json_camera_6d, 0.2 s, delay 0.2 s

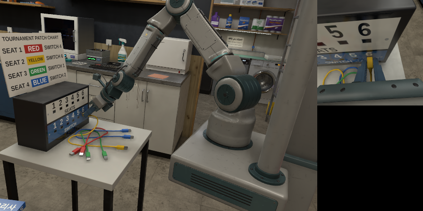R -302 33 979, -73 57 37, 23 -31 92, 15. Base. Camera 453, 10 -94 -33
{"arm": {"position": [-0.302, 0.033, 0.979], "rotation": [-0.639, -0.764, -0.092, 0.232, -0.305, 0.924], "gripper": 0.015}, "base": [0.000, 0.000, 0.000]}

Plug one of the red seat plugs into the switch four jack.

{"arm": {"position": [-0.289, 0.018, 0.967], "rotation": [-0.649, -0.754, -0.106, 0.206, -0.308, 0.929], "gripper": 0.024}, "base": [0.000, 0.000, 0.000]}
